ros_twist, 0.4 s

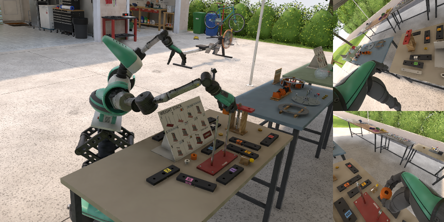R 623 -510 355, 16 40 -90, 92 -39 -1, 28, tips 16 25 124, 24 68 125, 7 68 125, -10 43 56, -22 42 51. L 458 232 417, 0 0 -100, -100 0 0, 96, tips 15 12 123, 21 -106 124, 4 -106 125, -13 -107 122, -28 -104 102. Base. Camera 144 -1925 907, 11 92 -37, 99 -10 5

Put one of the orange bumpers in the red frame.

right_twist: {linear: {x: -0.033, y: 0.013, z: -0.017}, angular: {x: -0.02, y: 0.00, z: 0.00}}
right_gripper: {position: 0.013}
right_thumb: {thumb_x: 0.000, thumb_y: 0.000, thumb_z: 0.000}
right_index: {index_x: 0.000, index_y: 0.000, index_z: 0.000}
right_middle: {middle_x: 0.000, middle_y: 0.000, middle_z: 0.000}
right_ring: {ring_x: 0.000, ring_y: 0.000, ring_z: 0.000}
right_little: {little_x: 0.000, little_y: 0.000, little_z: 0.000}
left_twist: {linear: {x: 0.000, y: 0.000, z: 0.000}, angular: {x: 0.00, y: 0.00, z: 0.00}}
left_gripper: {position: 0.096}
left_thumb: {thumb_x: 0.000, thumb_y: 0.000, thumb_z: 0.000}
left_index: {index_x: 0.000, index_y: 0.000, index_z: 0.000}
left_middle: {middle_x: 0.000, middle_y: 0.000, middle_z: 0.000}
left_ring: {ring_x: 0.000, ring_y: 0.000, ring_z: 0.000}
left_little: {little_x: 0.000, little_y: 0.000, little_z: 0.000}
cmd_vel: {linear: {x: 0.000, y: 0.000}, angular: {z: 0.000}}
